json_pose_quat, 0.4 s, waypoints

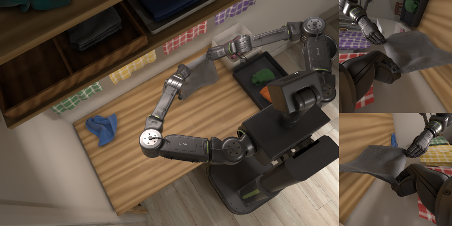R 562 -48 1081, 64 -5 -77, 8 100 0, 0, tips 14 40 100, 13 54 106, 3 50 106, -11 44 102, -23 46 92. L 563 147 1081, 64 4 -77, -7 100 0, 3, tips 14 -35 103, 17 -50 105, 4 -51 106, -10 -45 103, -23 -45 92. Base. Camera -59 452 2288, 36 -11 -93, -52 -85 -10
{"right": {"position": [0.562, -0.048, 1.081], "rotation": [0.342, 0.035, 0.939, -0.012], "gripper": 0.000, "thumb": [0.014, 0.040, 0.100], "index": [0.013, 0.054, 0.106], "middle": [0.003, 0.050, 0.106], "ring": [-0.011, 0.044, 0.102], "little": [-0.023, 0.046, 0.092]}, "left": {"position": [0.563, 0.147, 1.081], "rotation": [0.339, -0.031, 0.940, 0.010], "gripper": 0.003, "thumb": [0.014, -0.035, 0.103], "index": [0.017, -0.050, 0.105], "middle": [0.004, -0.051, 0.106], "ring": [-0.010, -0.045, 0.103], "little": [-0.023, -0.045, 0.092]}, "base": [0.000, 0.000, 0.000]}

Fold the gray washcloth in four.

{"right": {"position": [0.560, -0.047, 1.073], "rotation": [0.342, 0.036, 0.939, -0.013], "thumb": [0.017, 0.060, 0.089], "index": [0.016, 0.032, 0.097], "middle": [0.004, 0.040, 0.101], "ring": [-0.011, 0.045, 0.102]}, "left": {"position": [0.561, 0.148, 1.073], "gripper": 0.000, "thumb": [0.014, -0.045, 0.099], "index": [0.017, -0.042, 0.102], "middle": [0.003, -0.046, 0.103], "ring": [-0.010, -0.044, 0.103]}}
